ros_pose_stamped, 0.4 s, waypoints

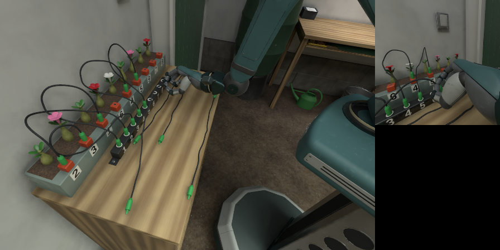R 555 284 950, 38 73 -57, 92 -26 28, 0, tips 18 38 106, 19 52 108, 6 45 63. Base. Camera 112 580 1335, 50 -47 -72, -64 -77 6
pose: {position: {x: 0.5555, y: 0.2836, z: 0.9504}, orientation: {x: -0.667, y: -0.583, z: -0.432, w: 0.168}}
gripper: {position: 0.0000}
thumb: {thumb_x: 0.0177, thumb_y: 0.0382, thumb_z: 0.1061}
index: {index_x: 0.0191, index_y: 0.0518, index_z: 0.1078}
middle: {middle_x: 0.0064, middle_y: 0.0445, middle_z: 0.0629}
base: {forward: 0.0000, left: 0.0000, turn_left: 0.000}

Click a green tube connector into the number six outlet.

pose: {position: {x: 0.6109, y: 0.3247, z: 0.9331}, orientation: {x: -0.654, y: -0.515, z: -0.499, w: 0.240}}
thumb: {thumb_x: 0.0188, thumb_y: 0.0505, thumb_z: 0.0993}
index: {index_x: 0.0215, index_y: 0.0410, index_z: 0.1001}
middle: {middle_x: 0.0064, middle_y: 0.0446, middle_z: 0.0629}
